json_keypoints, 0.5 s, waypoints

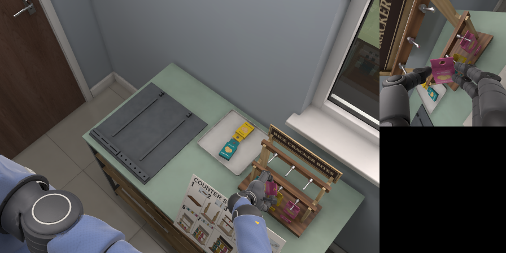R 631 -603 252, 69 -17 -71, -72 -27 -64, 48, tips 0 -36 176, 15 35 178, -15 33 178. Base. Camera 18 -694 1620, 43 31 -85, 52 -85 -4
{"arm": {"points": [548.3, -582.8, 336.5, 655.2, -593.7, 273.1, 606.2, -611.8, 229.9], "thumb": [0.0, -36.3, 176.1], "index": [15.2, 35.3, 178.0], "middle": [-15.2, 32.6, 177.9]}, "base": [0.0, 0.0, 0.000]}

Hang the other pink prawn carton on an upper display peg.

{"arm": {"points": [542.8, -644.9, 356.3, 645.0, -647.5, 288.1, 616.5, -687.0, 267.5], "thumb": [0.0, -28.2, 174.3], "index": [15.2, 27.9, 176.2], "middle": [-15.2, 27.4, 176.0]}}
